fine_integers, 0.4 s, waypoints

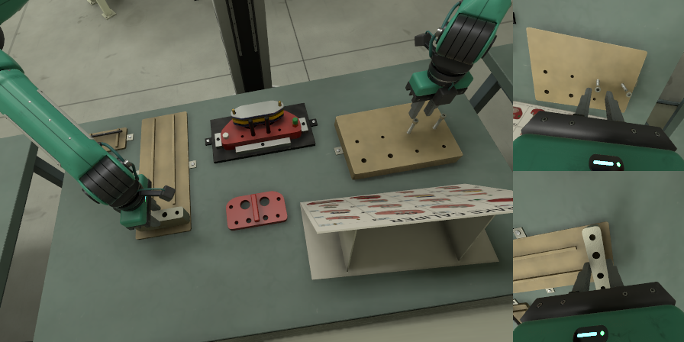R 606 -387 868, 0 0 -100, 99 -12 0, 30. L 563 316 924, 0 0 -100, 12 99 0, 27. Base. Camera 918 -126 1541, -46 2 -89, 25 96 -11
60634,-38682,86787,-23493,-20825,21,2971,56256,31610,92398,-1890,-31334,-28,2677,0,0,0

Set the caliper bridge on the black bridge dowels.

58639,-34974,91799,-23626,-20766,-8,1615,56255,31594,92406,-1890,-31334,-9,2677,5,7,0
